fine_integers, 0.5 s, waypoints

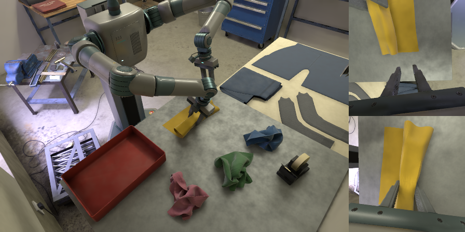R 628 -13 34, -27 0 -96, 96 1 -27, 43. L 549 198 85, 22 0 -97, -97 -1 -22, 37. Base. Camera 1134 -585 887, -51 45 -73, 70 71 -5
62848,-1282,3398,-20646,-20895,2878,4315,54927,19761,8549,-21082,20914,-2347,3679,0,0,0

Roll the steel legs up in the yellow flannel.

62848,-1282,2798,-21987,-22246,191,3353,54218,19894,7949,-22123,21920,-393,3679,19,1,3
